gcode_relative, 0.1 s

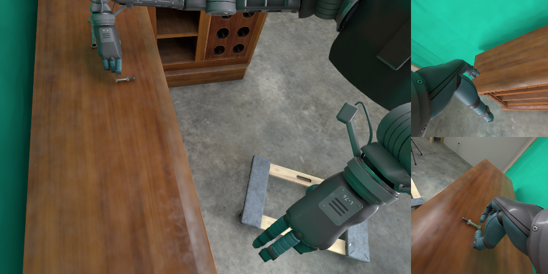R 611 -534 1003, 1 1 -100, 41 91 1, 13, tips 16 25 106, 18 62 106, 6 43 73, -10 40 65. L 626 112 1217, 0 0 -100, -100 0 0, 96, tips 15 12 123, 23 -106 124, 6 -106 125, -10 -40 66. Base. Camera 827 66 1629, -40 -33 -85, -78 62 13

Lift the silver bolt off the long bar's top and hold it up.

T1 G91 G1 X0.5 Y0.3 Z-0.5 A0.0 B0.0 C0.0 S14.4
T1 M100 (thumb) 0.4 2.1 0.1
